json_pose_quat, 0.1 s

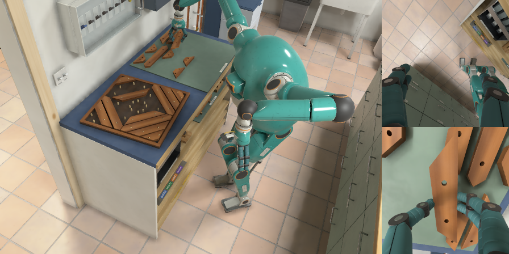R 266 -697 70, 0 -1 -100, 90 -43 1, 38, tips 0 -28 145, 12 28 146, -12 28 146. L 301 415 224, 0 -1 -100, 0 -100 1, 126, tips 0 75 145, 12 -74 147, -12 -74 147. Base. Camera 750 1151 1209, -23 -66 -71, -96 26 6
{"right": {"position": [0.266, -0.697, 0.070], "rotation": [0.004, 0.845, 0.535, -0.001], "gripper": 0.038, "thumb": [0.000, -0.028, 0.145], "index": [0.012, 0.028, 0.146], "middle": [-0.012, 0.028, 0.146]}, "left": {"position": [0.301, 0.415, 0.224], "rotation": [0.003, 1.000, 0.000, 0.001], "gripper": 0.126, "thumb": [0.000, 0.075, 0.145], "index": [0.012, -0.074, 0.147], "middle": [-0.012, -0.074, 0.147]}, "base": [0.000, 0.000, 0.000]}

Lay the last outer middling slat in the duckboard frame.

{"right": {"position": [0.312, -0.654, 0.070], "rotation": [0.000, 0.768, 0.641, -0.002], "gripper": 0.024, "thumb": [0.000, -0.008, 0.139], "index": [0.012, 0.012, 0.142], "middle": [-0.012, 0.012, 0.142]}, "left": {"position": [0.301, 0.415, 0.225]}}
